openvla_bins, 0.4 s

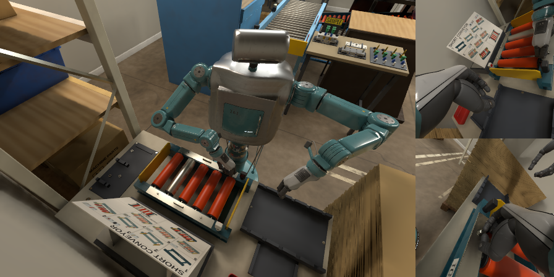R 94 170 1000, -1 66 75, 79 47 -41, 0, tips 14 36 106, 19 57 108, 7 44 76. L 296 198 750, -2 65 76, 89 -33 31, 20, tips 15 -29 125, 21 -64 125, 4 -64 125. Base. Camera 941, 1 -65 -76

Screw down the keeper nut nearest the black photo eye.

128 128 128 128 128 128 18 127 122 129 127 135 130 128 128 128 128 128 128 128 128 128 53 128 128 128 128 128 128 128 128 128 128 128 128
